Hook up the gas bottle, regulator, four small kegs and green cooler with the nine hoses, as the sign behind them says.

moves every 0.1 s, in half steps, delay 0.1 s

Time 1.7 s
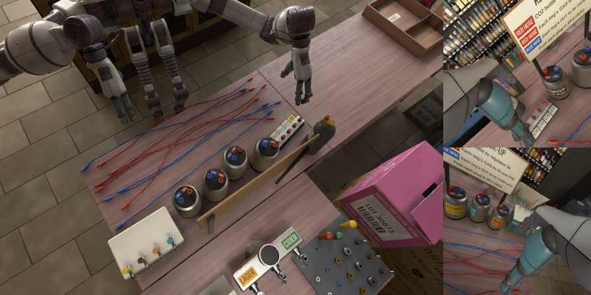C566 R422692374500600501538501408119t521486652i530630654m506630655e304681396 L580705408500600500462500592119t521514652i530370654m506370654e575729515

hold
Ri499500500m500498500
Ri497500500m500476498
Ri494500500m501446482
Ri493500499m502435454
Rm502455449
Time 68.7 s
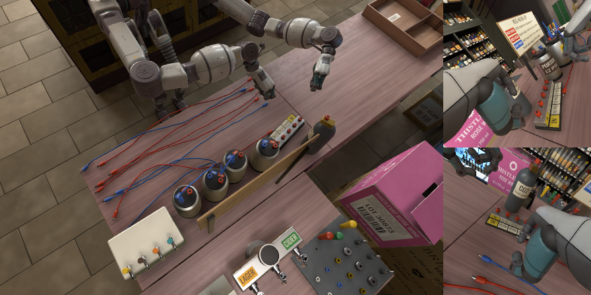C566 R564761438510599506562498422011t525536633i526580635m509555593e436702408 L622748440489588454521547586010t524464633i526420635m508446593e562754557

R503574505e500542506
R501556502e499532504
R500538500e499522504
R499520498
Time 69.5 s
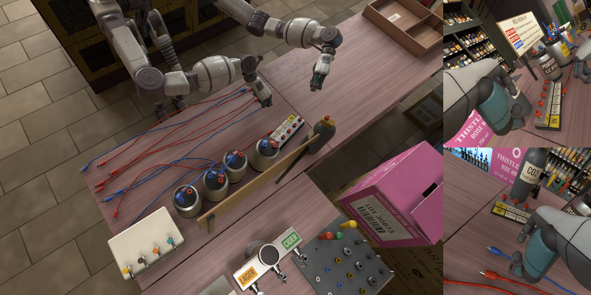C566 R565779439511599508561500421011t525536633i526580635m509555593e436713410 L622748440489588454521547586010t524464633i526420635m508446593e562754557

R503514503503502503500
R507528504507502506500
R509540504511502507500
R511550507513502507500e515524514
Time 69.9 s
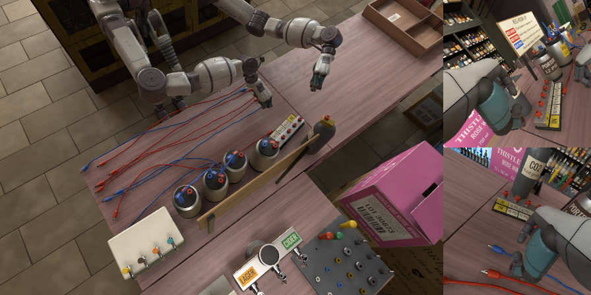C566 R565783440508599512560505420011t525536633i526580635m509555593e438714411 L622748440489588454521547586010t524464633i526420635m508446593e562754557

R511550507511502507500
R507544506507502506500
R503538503505502503500
R501528502
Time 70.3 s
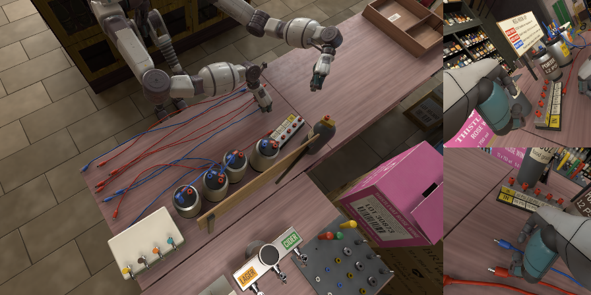C566 R567793441504598519558513420011t525536633i526580635m509555593e441720414 L622748440489588454521547586010t524464633i526420635m508446593e562754557

R502522501
R500514500
R500510500
hold
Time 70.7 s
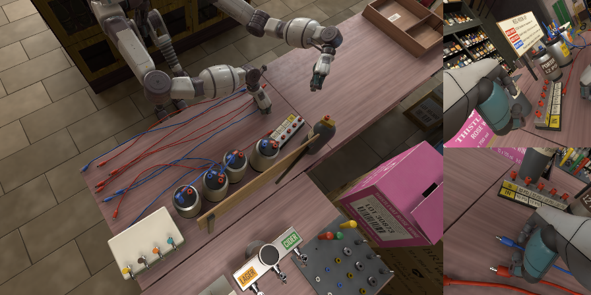C566 R567797442504598520558514420011t525536633i526580635m509555593e441723415 L622748440489588454521547586010t524464633i526420635m508446593e562754557

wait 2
Rt499504500i500497500
Rt499505500i500496500
Rt500504500i501495500
Rt500503500i500495500
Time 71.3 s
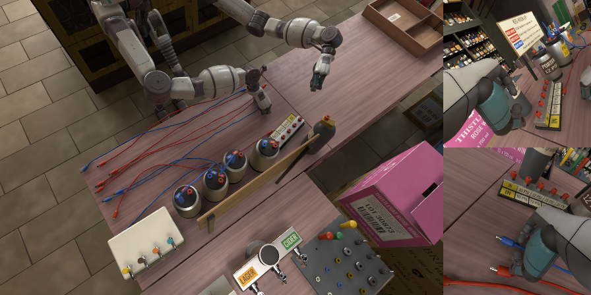C566 R567797442504598520558514420005t524540633i526577635m509555593e441723415 L622748440489588454521547586010t524464633i526420635m508446593e562754557

Ri500496500
Rt500502500i500495500
Rt500503500i500495500
Rt500504500i500495500
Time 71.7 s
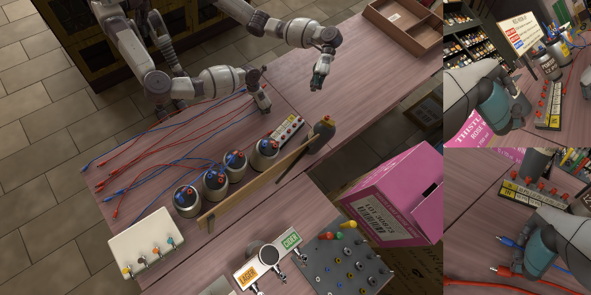C566 R567797442504598520558514420001t524542633i527572635m509555593e441723415 L622748440489588454521547586010t524464633i526420635m508446593e562754557

Rt500504500i500495500
Rt500504500i500495500
Rt500504500i501495499
Rt500505499i501494498
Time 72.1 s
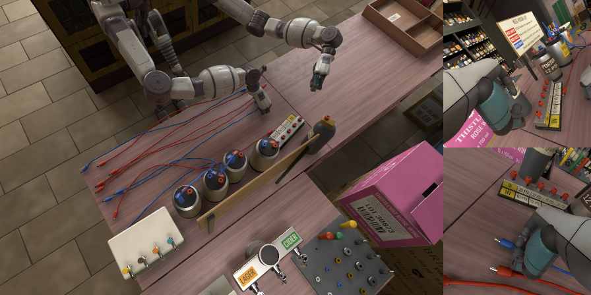C566 R567797442504598520558514420000t524545634i527567636m509555593e441723415 L622748440489588454521547586010t524464633i526420635m508446593e562754557

Rt501505497i501495497m500500499
Rt501510494i502489493m500500496
Ri502490494
Rt501509495m500500496
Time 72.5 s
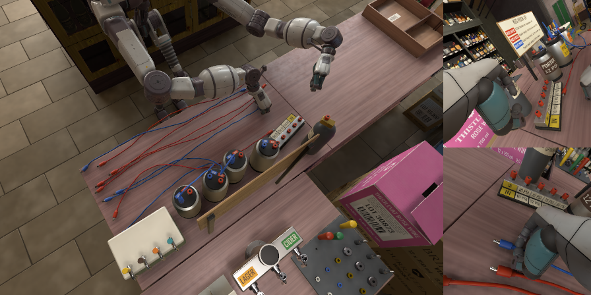C566 R567797442504598520558514420000t524547634i528566636m509555591e441723415 L622748440489588454521547586010t524464633i526420635m508446593e562754557

Rm500500496
Rm500500496
R500500500500498500500m500500496
Rm500500496
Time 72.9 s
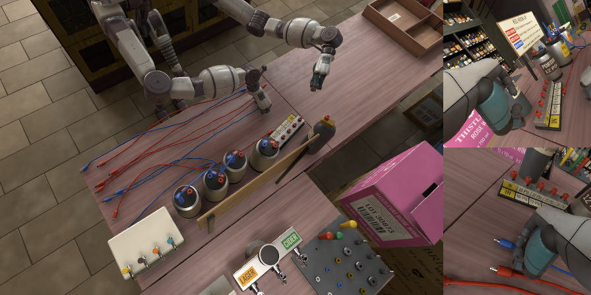C566 R567797442504598519558514420000t524546633i528565636m509555586e441723415 L622748440489588454521547586010t524464633i526420635m508446593e562754557

R500502500m500500496
Rm500500496
hold
Rm500501498
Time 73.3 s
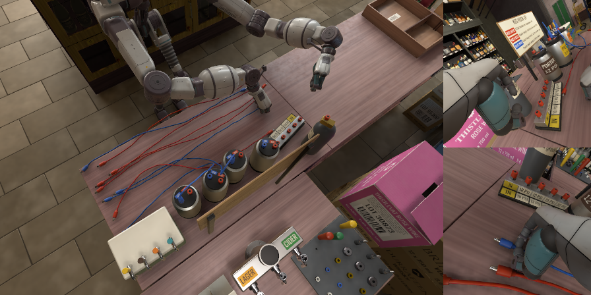C566 R567797442503598520559514420000t524547633i528565636m509555580e441723415 L622748440489588454521547586010t524464633i526420635m508446593e562754557

R500498500
R500494500
R500486500e503484497
R498474499
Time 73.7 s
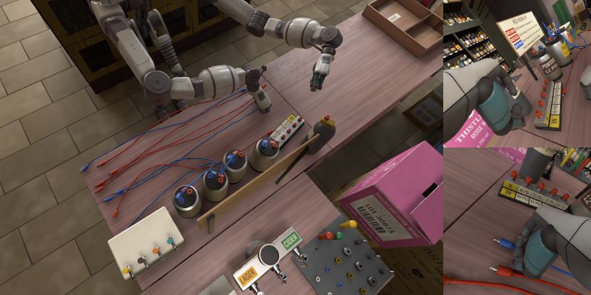C566 R567797442503598520559514420000t524546633i528565636m509556579e441723415 L622748440489588454521547586010t524464633i526420635m508446593e562754557

R497462497
R495452497
R493446494499500502500
R493446494e493466488
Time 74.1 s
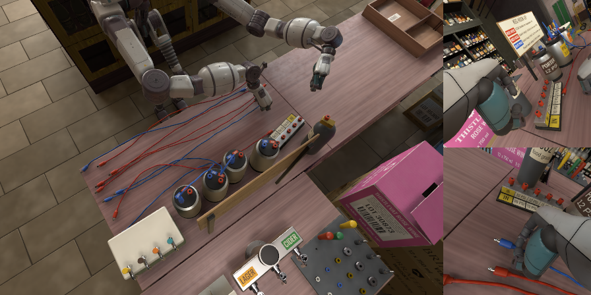C566 R567790441504598519559514420000t524546633i528565636m509556579e440719413 L622748440489588454521547586010t524464633i526420635m508446593e562754557

R493456494
R495470497
R499484498
R500494500
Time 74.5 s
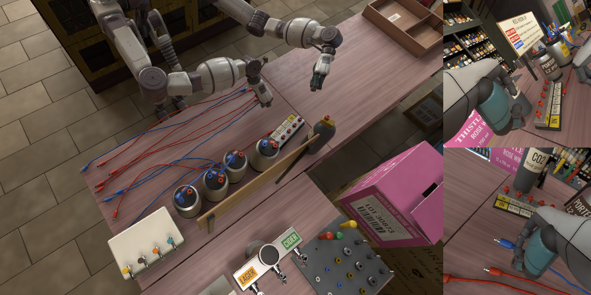C566 R565780440503598519558514420000t524547633i528565636m509556579e439714411 L622748440489588454521547586010t524464633i526420635m508446593e562754557

hold
hold
hold
R499494498496498499500
R499486496492496500500
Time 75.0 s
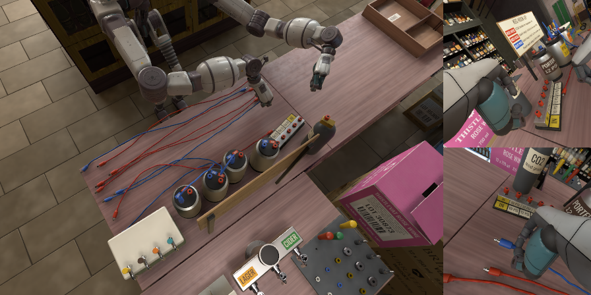C566 R565779440503598519559513420000t524547633i528566636m509556579e439713411 L622748440489588454521547586010t524464633i526420635m508446593e562754557

R500472492487490503500
R503462490481486503500
R504450486474484504500e510446501
R502444486472482505500e512440501
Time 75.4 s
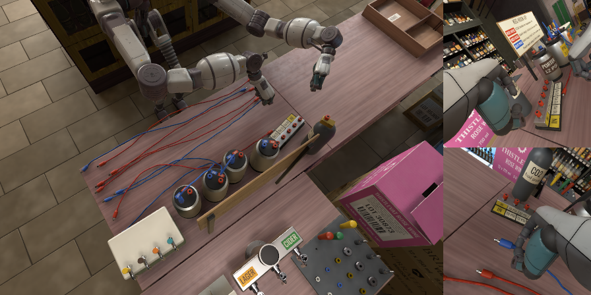C566 R565773438501600508564506424000t524547633i528566636m509556579e440709411 L622748440489588454521547586010t524464633i526420635m508446593e562754557

R503438482470480505500e508438500
R501442482467480506500e506444502
R503440482468480504500e507442504
R500442484470480505500e505442503
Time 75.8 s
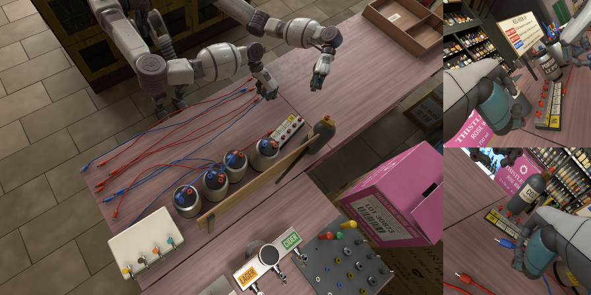C566 R565761433497599485575492434000t524547633i528565636m509556579e442696411 L622748440489588454521547586010t524464633i526420635m508446593e562754557

R500442484470480505500
R500442484467480506500
R501444480467480506500
R500448477470480505500e490448499
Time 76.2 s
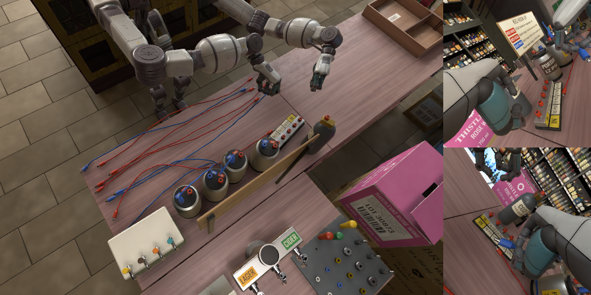C566 R566748429497593463584482449000t524547633i528565636m509556579e442685412 L622748440489588454521547586010t524464633i526420635m508446593e562754557

R499454471470480505500e488450499
R501458463470480505500
R501466457470480505500
R501470451470478505500
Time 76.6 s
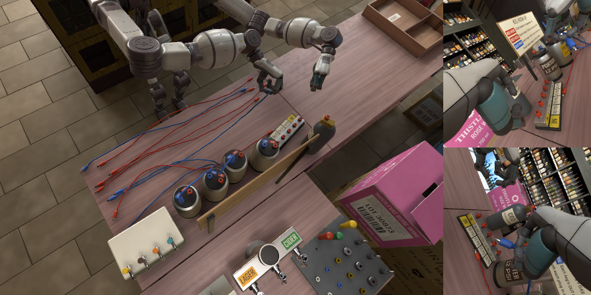C566 R566738420502581441592475469000t524547633i528565636m509556579e439674411 L622748440489588454521547586010t524464633i526420635m508446593e562754557

R501470449468478504500
R499472448468480504500e475470491
R501472449468480504500e477468494
R501474449470480505500e471472490
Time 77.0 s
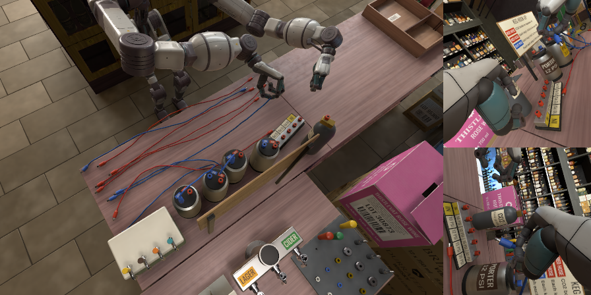C566 R566731409508568427595473486000t524547633i528565636m509556579e435669410 L622748440489588454521547586010t524464633i526420635m508446593e562754557

R499474448470480505500e470480488
R500472446470480505500e470482488
R500478446470478505500e468484488
R500478444468478504500e470486488
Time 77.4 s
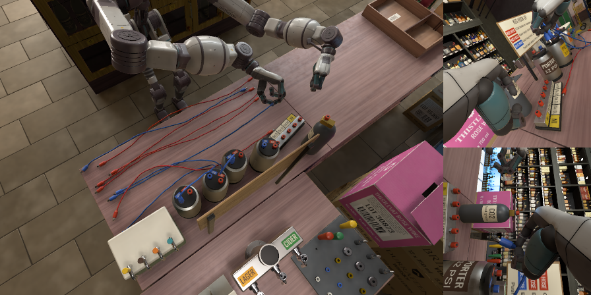C566 R566725398518551416597476506000t524547633i528565636m509556579e429665408 L622748440489588454521547586010t524464633i526420635m508446593e562754557

R498478444468480504500t501510495i502490494e468488488
R498480444470480505500e468490488
R499486440470480505500e467498485
R501486440470478505500t502512494i503488492e469506484
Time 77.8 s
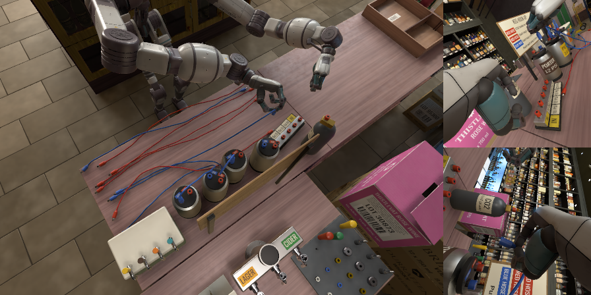C566 R567719384531529409595485527000t524547633i528565636m509556579e421662405 L622748440489588454521547585010t524464633i526420635m508446593e562754557

R500494446474482504500t502514493i503486491e473512485
R500494452477484502500t502516492i503484490e476510488
R498496467483488502500t503518490i504483488e484506492
R499494479489492501500t503519489i504482487e487502495
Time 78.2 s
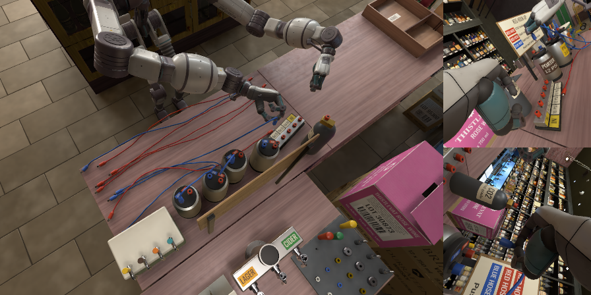C566 R567718375540515410592492539000t524547633i528565636m509556579e417664402 L622749440489588454521547586010t524464633i526420635m508446593e562754557

R500496492i504481487e495504497
hold
hold
R500502500499500502500
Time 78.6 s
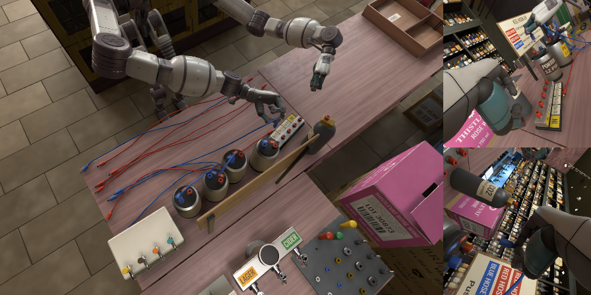C566 R567717373542513410591494541000t524547633i528565636m509556579e416664402 L622748440489588454521547585010t524464633i526420635m508446593e562754557

hold
hold
hold
hold
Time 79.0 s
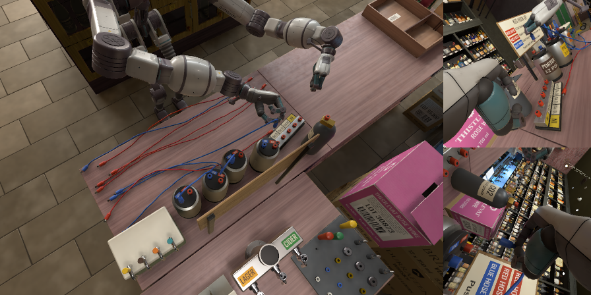C566 R567717373542513410591494541000t524547633i528565636m509556579e416664402 L622748440489588454521547586010t524464633i526420635m508446593e562754557

hold
R497502495
R493504486498500501500
R486508474497500503500
R479510461496500507500
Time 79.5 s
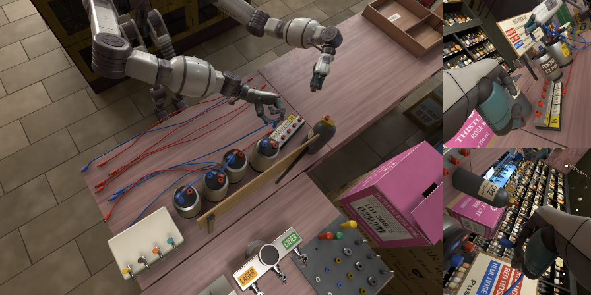C566 R566717372542513410591495541000t524547633i528565636m509556579e415664401 L622748440489588454521547586010t524464633i526420635m508446593e562754557

R473514452496500509500
R474518450496500509500e481494495
R478520459496500507500
R483516469
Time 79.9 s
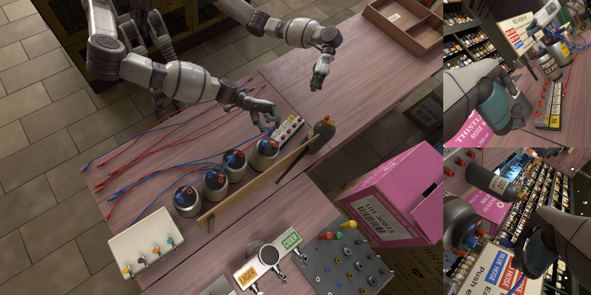C566 R561720363541512410591501542000t524547633i528565636m509556579e411664400 L622748440489588454521547586010t524464633i526420635m508446593e562754557

R490514483499500504500
R496510491
hold
hold
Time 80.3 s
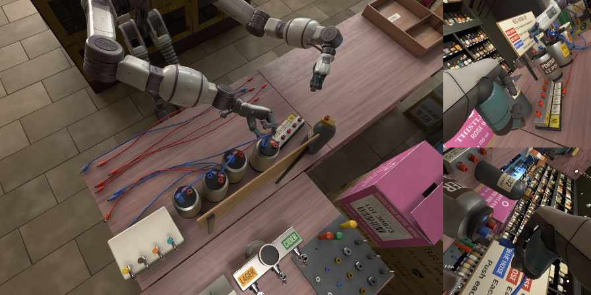C566 R559723358541512410591504542000t524547633i528565636m509556579e409665399 L622748440489588454521547586010t524464633i526420635m508446593e562754557

hold
hold
hold
hold
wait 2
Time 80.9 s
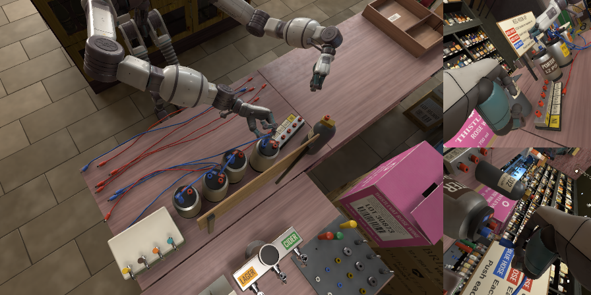C566 R559723358541512409591504541000t524547633i528565636m509556579e409665399 L622748440489588454521547586010t524464633i526420635m508446593e562754557

hold
hold
hold
hold
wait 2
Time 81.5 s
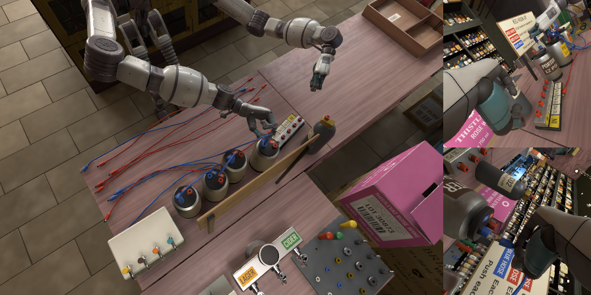C566 R559723358541512409591504541000t524547633i528565636m509556579e409665399 L622748440489588454521547586010t524464633i526420635m508446593e562754557

hold
R498504501501500498500
R498508501
R498510501501500496500
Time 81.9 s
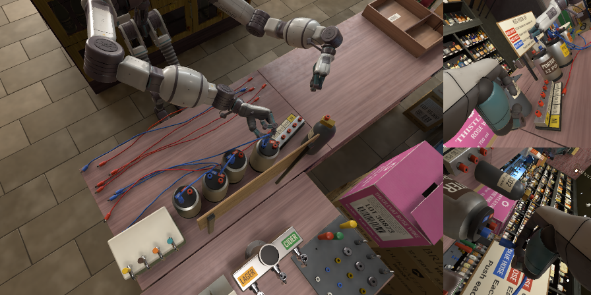C566 R559724359541512409591503541000t524547633i528565636m509556579e409666399 L622748440489588454521547586010t524464633i526420635m508446593e562754557

R499510502
R498512501501500498500
R499508502501500498500
R499508502
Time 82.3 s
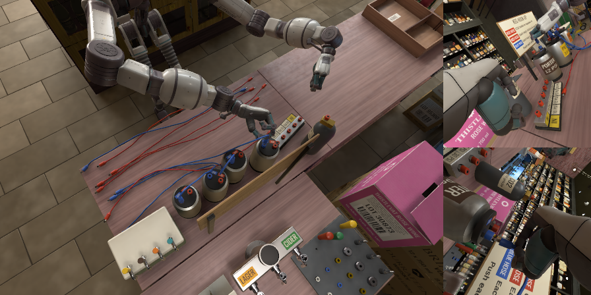C566 R558726359541512410591501541000t524547633i528565636m509556579e408670398 L622748440489588454521547586010t524464633i526420635m508446593e562754557

R500508500
R498508499t503520488
R498510499e500502500
R496512499e502500501
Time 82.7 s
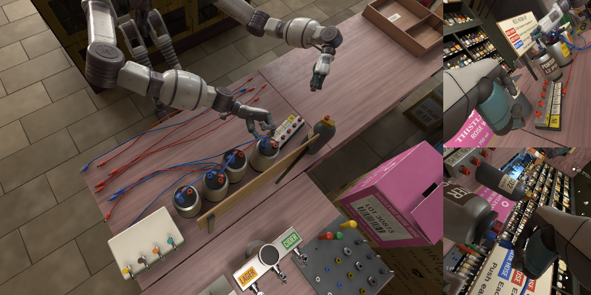C566 R558728359541511409591501541000t524547634i528565636m509556579e408671397 L622748440489588454521547586010t524464633i526420635m508446593e562754557

R498516499t503519489i504482488
R502500499t503520488i504481487
hold
hold
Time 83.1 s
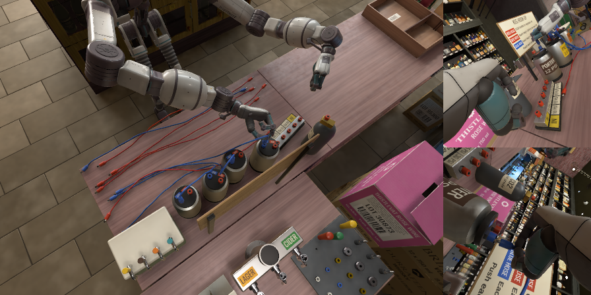C566 R558727359541512410591501541000t524547634i528565636m509556579e409670398 L622748440489588454521547586010t524464633i526420635m508446593e562754557

Rt503518490i504483489
Rt502515492i503486491m500500501
Rt502513493i503488492m500499502
R500502500t501510494i502491494m500499503
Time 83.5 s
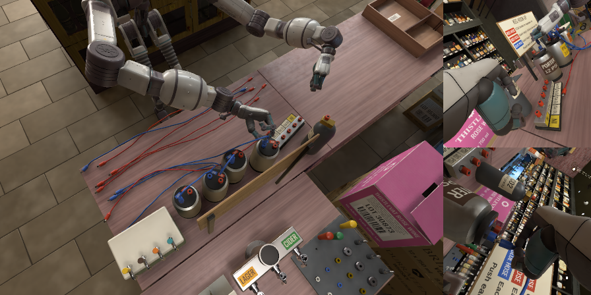C566 R558727359541512410591501541000t524546634i528565636m509556579e409670398 L622748440489588454521547586010t524464633i526420635m508446593e562754557

R500500500t501507496i501493496
R500496500t501505497i501495497m500500502
R500492500m500500503
R500490500m500500503
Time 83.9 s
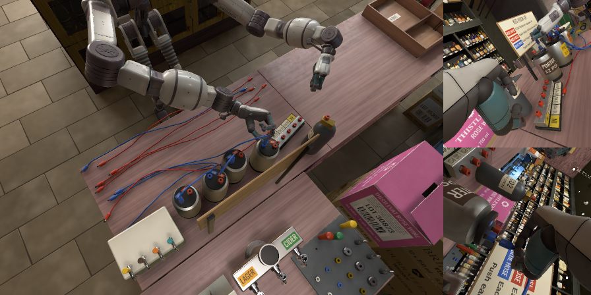C566 R558727359541512410591501541000t524545634i528566636m509555582e408670398 L622748440489588454521547586010t524464633i526420635m508446593e562754557

R500490500
Rm500500502
hold
hold
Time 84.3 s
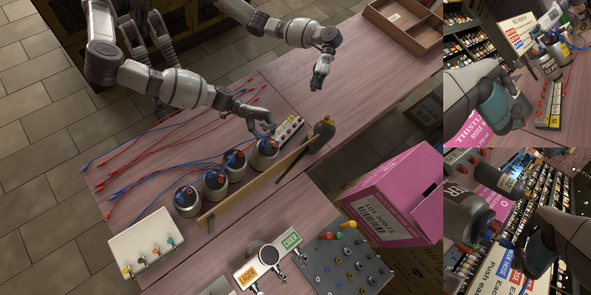C566 R558726359541512410591501541000t524545634i528566636m509555586e408669398 L622748440489588454521547586010t524464633i526420635m508446593e562754557

R500500500502500501500
R499502502503500503500
R499504502503500503500
R499508502503500503500
R500512500503500503500
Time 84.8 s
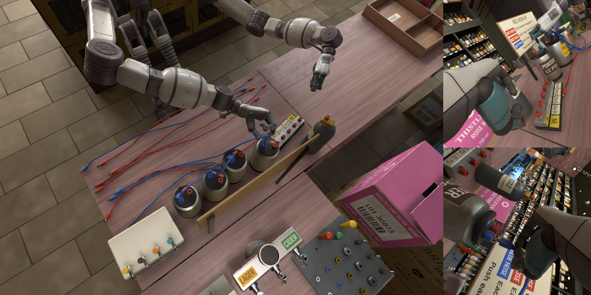C566 R558726359541514410591501541000t524545634i528566636m509555586e408668398 L622748440489588454521547586010t524464633i526420635m508446593e562754557

R501512498
R501512498
R500514500
R500516500m500500501
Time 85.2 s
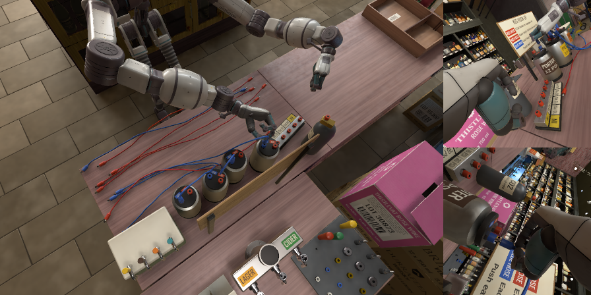C566 R558728359541515410591502541000t524545634i528566636m509555586e409669398 L622748440489588454521547586010t524464633i526420635m508446593e562754557

R501500498t501506497i501494497
R501500498t501507497
hold
Rt501506497i501495497
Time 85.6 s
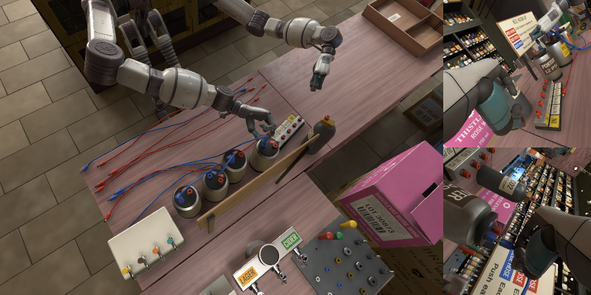C566 R558728359541516410591502541000t523546634i528566636m509555587e409669398 L622748440489588454521547586010t524464633i526420635m508446593e562754557

hold
hold
Rm500500501
R500502500
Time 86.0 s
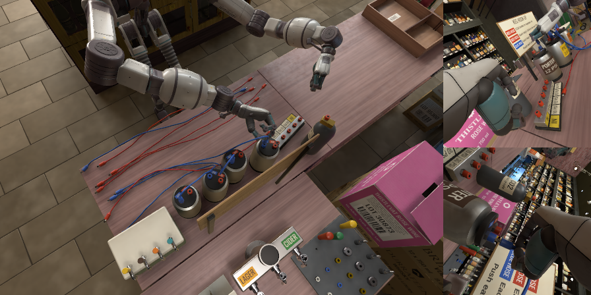C566 R558728359541516410591502541000t523546634i528566636m509555587e409669398 L622748440489588454521547586010t524464633i526420635m508446593e562754557

R499498502i501494497
R498494499
R500492500
R500490500
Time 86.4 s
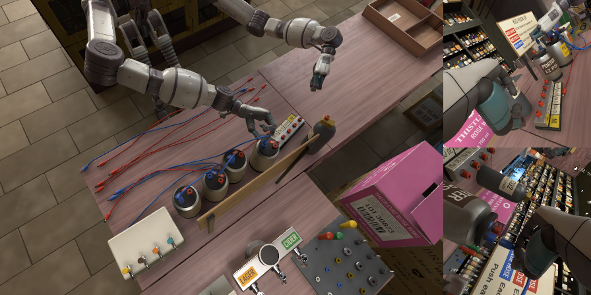C566 R558727359541516410591502541000t523546634i528566636m509555588e408668398 L622748440489588454521547586010t524464633i526420635m508446593e562754557

hold
Rm500500499
hold
hold
R501502498
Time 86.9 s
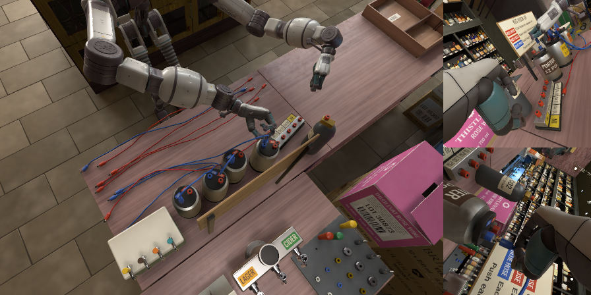C566 R558726359541516410591502541000t523546634i528566636m509555587e408668398 L622748440489588454521547586010t524464633i526420635m508446593e562754557

R505502497
R507502496
R507506496
R507508496
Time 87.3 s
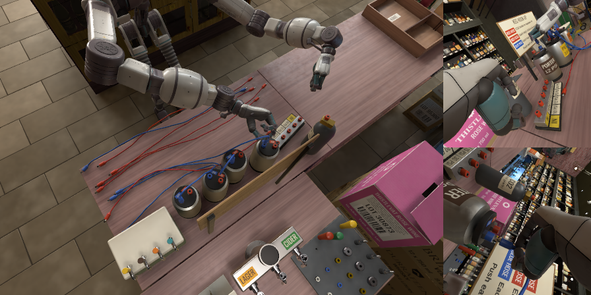C566 R559726358541516410591502541000t523546634i528566636m509555587e409668398 L622748440489588454521547586010t524464633i526420635m508446593e562754557

R505510497
R502510499
R500512500
R500514500
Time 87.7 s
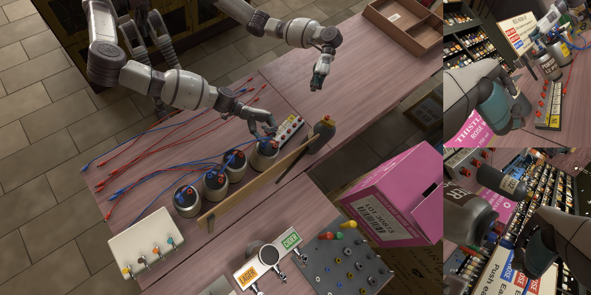C566 R560728358541516410591502541000t523546634i528566636m509555587e410670398 L622748440489588454521547586010t524464633i526420635m508446593e562754557

R500514500
R501516498e500504500
R501502498t501507497i501493496m500500499
R500498500
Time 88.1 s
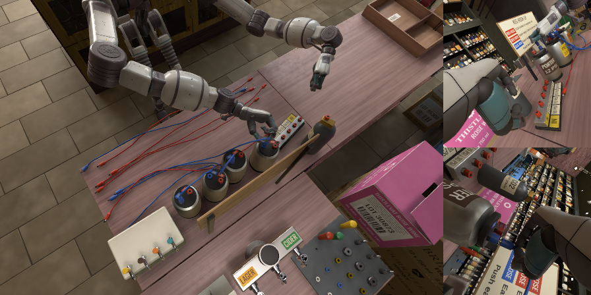C566 R560730358541515410591502541000t523546634i528566636m509555587e410671398 L622748440489588454521547586010t524464633i526420635m508446593e562754557

hold
Rt501506497i501494497
Ri501495497m500500501
hold
R500500500
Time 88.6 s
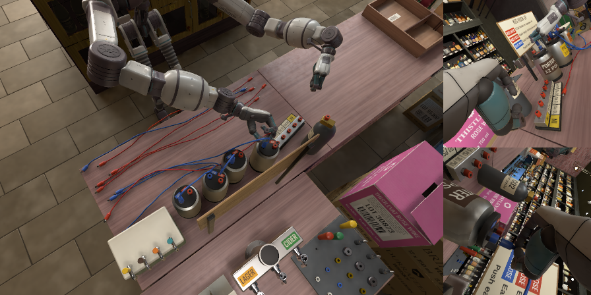C566 R560729358541516410591502541000t523546634i528566636m509555586e410671398 L622748440489588454521547586010t524464633i526420635m508446593e562754557

R498502501
R495506503
R495514503
R498524501
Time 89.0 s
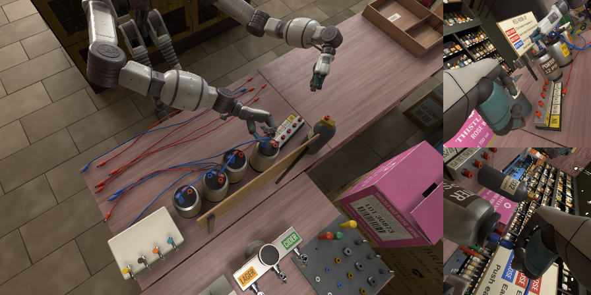C566 R559730358541515410591502541000t523546634i528566636m509555587e409671398 L622748440489588454521547585010t524464633i526420635m508446593e562754557

R500530500i501494497m500500499
R501532498t502507497i501493496
R499530498i502492496
Rt506508496i502491495
